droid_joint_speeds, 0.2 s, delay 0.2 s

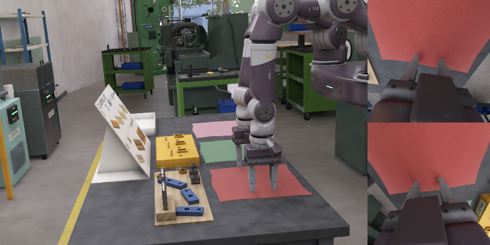R joints -31 55 25 85 0 15 -61, 399 13 28, -1 -1 -100, 100 3 -1, 50. L joints 4 50 28 99 3 3 -96, 395 214 27, 0 0 -100, -100 -2 0, 50. Torso joints 816. Base. Camera 635 1330 506, -2 -97 -24, -100 4 -6

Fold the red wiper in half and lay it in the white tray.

[0.00, 0.01, 0.00, -0.01, 0.00, 0.00, -0.01, 0.47, 0.00, 0.02, -0.02, -0.03, 0.02, 0.04, 0.02, 0.47, 0.000, 0.000, 0.000, 0.00]
